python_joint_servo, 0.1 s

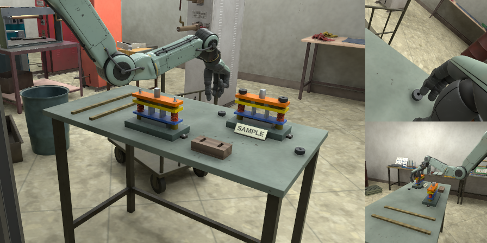R joints -18 25 83 15 -74 -24, 674 269 113, 0 1 -100, 73 68 0, 44, tips 19 25 149, 31 88 150, 8 88 149, -13 49 80. Torso joints 708. Base. Camera 218 -998 507, 24 90 -36, 97 -24 4
arm.servo_j([-0.318, 0.443, 1.447, 0.269, -1.297, -0.424])
arm.gripper.move(0.044)
arm.move_thumb(0.019, 0.025, 0.149)
arm.move_index(0.031, 0.088, 0.150)
arm.move_middle(0.008, 0.088, 0.149)
arm.move_ring(-0.013, 0.049, 0.080)
torso.move(0.708)
base.move(0.000, 0.000, 0.000)

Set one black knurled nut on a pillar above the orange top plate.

arm.servo_j([-0.333, 0.524, 1.246, 0.269, -1.168, -0.435])
